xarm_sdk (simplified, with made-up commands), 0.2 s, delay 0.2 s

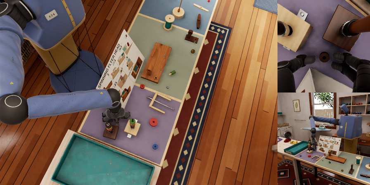R 754 -219 17, 0 0 -100, -70 -72 0, 44, tips 0 -34 159, 15 33 160, -15 33 160. Base. Camera 1058 -457 1430, -20 30 -93, 78 62 3
arm.set_servo_cartesian([753.7, -218.7, 16.8, -179.9, 0.1, -44.2])
arm.set_gripper_position(247)
arm.move_thumb(0.0, -34.0, 158.5)
arm.move_index(15.2, 32.9, 159.8)
arm.move_middle(-15.2, 32.6, 159.9)
base.move(0.0, 0.0, 0.0)

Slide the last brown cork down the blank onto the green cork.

arm.set_servo_cartesian([753.4, -218.5, 7.2, -179.9, 0.1, -44.2])
arm.set_gripper_position(204)
arm.move_thumb(0.0, -28.1, 157.2)
arm.move_index(15.2, 30.9, 159.8)
arm.move_middle(-15.2, 30.6, 159.9)
